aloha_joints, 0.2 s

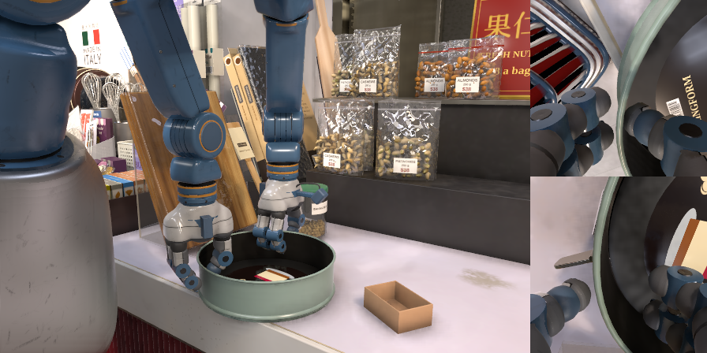R joints 17 66 1 83 -40 31 -145, 518 -263 58, 0 0 -100, -95 30 0, 40, tips 0 -32 116, 15 30 117, -15 30 117. L joints -63 88 -25 91 37 24 155, 331 -179 55, 0 0 -100, 69 -72 0, 7, tips 0 15 116, 15 -15 119, -15 -15 119. Torso joints 189. Camera -259 -474 343, 93 30 -20, 30 -95 -1
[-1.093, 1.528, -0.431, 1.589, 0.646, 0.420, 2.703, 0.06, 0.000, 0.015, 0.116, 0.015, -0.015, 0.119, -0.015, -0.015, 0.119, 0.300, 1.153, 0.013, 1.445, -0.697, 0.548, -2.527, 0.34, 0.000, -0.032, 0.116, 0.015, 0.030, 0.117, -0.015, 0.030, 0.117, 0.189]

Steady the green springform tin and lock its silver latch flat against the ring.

[-1.094, 1.527, -0.431, 1.590, 0.645, 0.420, 2.703, 0.00, 0.000, 0.009, 0.115, 0.015, -0.007, 0.119, -0.015, -0.007, 0.119, 0.307, 1.165, 0.014, 1.431, -0.699, 0.547, -2.532, 0.34, 0.000, -0.032, 0.116, 0.015, 0.030, 0.118, -0.015, 0.030, 0.118, 0.189]
